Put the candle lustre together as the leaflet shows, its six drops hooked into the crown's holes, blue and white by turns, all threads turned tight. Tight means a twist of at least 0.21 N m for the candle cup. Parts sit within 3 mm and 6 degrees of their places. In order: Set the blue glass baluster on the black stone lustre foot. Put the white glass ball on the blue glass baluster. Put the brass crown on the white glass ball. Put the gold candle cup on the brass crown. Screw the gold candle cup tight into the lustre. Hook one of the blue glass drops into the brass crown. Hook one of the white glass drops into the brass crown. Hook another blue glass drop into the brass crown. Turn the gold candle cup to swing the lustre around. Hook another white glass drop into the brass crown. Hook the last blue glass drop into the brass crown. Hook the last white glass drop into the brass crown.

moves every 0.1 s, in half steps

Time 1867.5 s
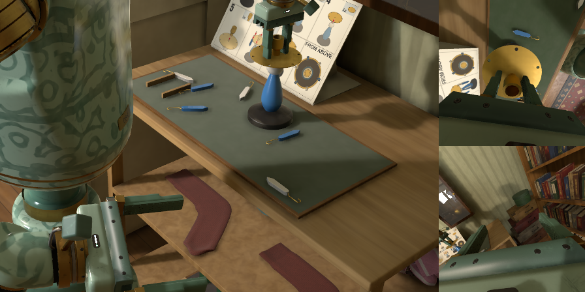C535 R498645409595507531529525408110e376632409 L537689621500600499420500440044e491582643

hold
L500500500
hold
L500500500500498500460
L500500500500498500460
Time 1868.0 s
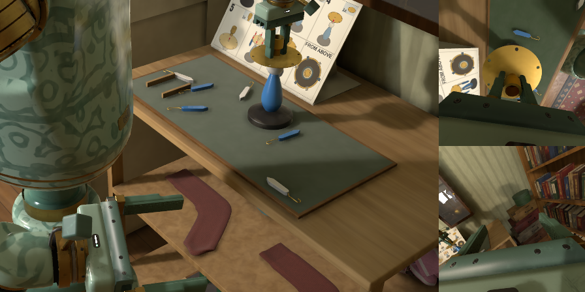C535 R498645409595507531529525408110e376632409 L537689621500600499420500440029e491582642

L500500500500500500471
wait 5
L500502500
hold
hold
L500502500500500500515
hold
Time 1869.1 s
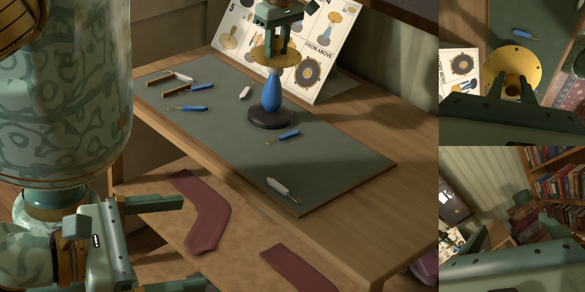C535 R498645409595507531529525408110e376632409 L537689621500600499420500440043e491582642

hold
hold
L500500500498500500460
L500500500498500500460
L498500500500500500468
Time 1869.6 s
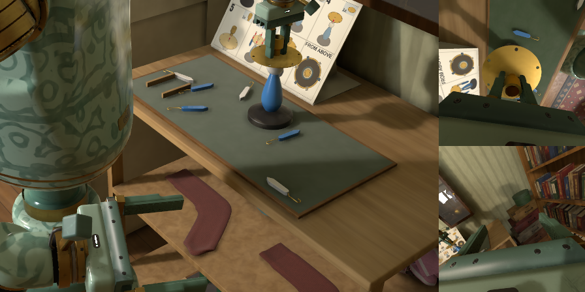C535 R498645409595507531529525408110e376633409 L537689621500600499420499440029e491582643

hold
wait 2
L500502502
hold
hold
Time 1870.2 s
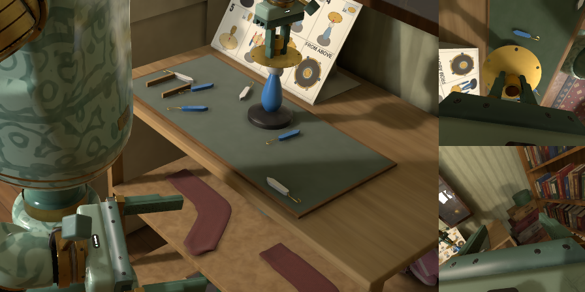C535 R498645409595507531529525408110e376632409 L537689621500600499420499440029e491582643

hold
L500502502500500500515
hold
L500500500
hold
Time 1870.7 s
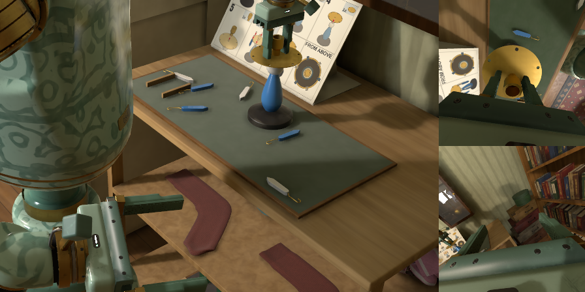C535 R498645409595507531529525408110e376633409 L537689621500600499420499440044e491582643

L500500500500500500460
L498500500500500500460
L498500500500500500470
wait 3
L500502500
hold
